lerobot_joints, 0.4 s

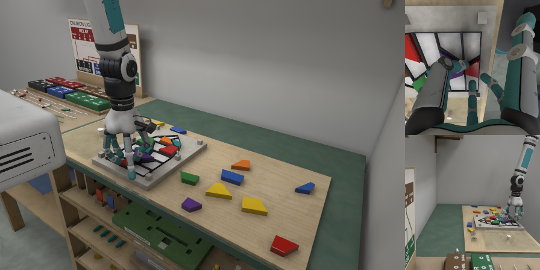R joints -13 33 133 -1 14 -114, 412 84 59, 0 0 -100, -62 79 0, 36, tips 0 -25 146, 105 -34 136, 15 21 147, -16 22 147, -107 -34 135. Torso joints 812. Base. Camera 20 -423 438, 75 49 -44, 57 -82 5
{"j1.pos": -13.4, "j2.pos": 33.0, "j3.pos": 133.1, "j4.pos": -0.6, "j5.pos": 13.8, "j6.pos": -114.2, "grip.pos": 23, "thumb_x.pos": 0.0, "thumb_y.pos": -25.3, "thumb_z.pos": 146.5, "index_x.pos": 104.7, "index_y.pos": -33.7, "index_z.pos": 136.5, "middle_x.pos": 14.9, "middle_y.pos": 21.0, "middle_z.pos": 146.9, "ring_x.pos": -15.7, "ring_y.pos": 21.5, "ring_z.pos": 146.8, "little_x.pos": -106.8, "little_y.pos": -34.4, "little_z.pos": 134.6, "t1.pos": 812.0, "forward.pos": 0.0, "left.pos": 0.0, "turn_left.pos": 0.0}

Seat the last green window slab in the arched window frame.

{"j1.pos": -13.3, "j2.pos": 30.9, "j3.pos": 133.5, "j4.pos": -0.5, "j5.pos": 15.5, "j6.pos": -114.3, "grip.pos": 24, "thumb_x.pos": 0.0, "thumb_y.pos": -27.3, "thumb_z.pos": 146.5, "index_x.pos": 112.9, "index_y.pos": -36.3, "index_z.pos": 128.9, "middle_x.pos": 15.4, "middle_y.pos": 21.9, "middle_z.pos": 147.0, "ring_x.pos": -16.3, "ring_y.pos": 22.4, "ring_z.pos": 146.8, "little_x.pos": -112.7, "little_y.pos": -36.7, "little_z.pos": 129.3, "t1.pos": 812.0, "forward.pos": 0.0, "left.pos": 0.0, "turn_left.pos": 0.0}
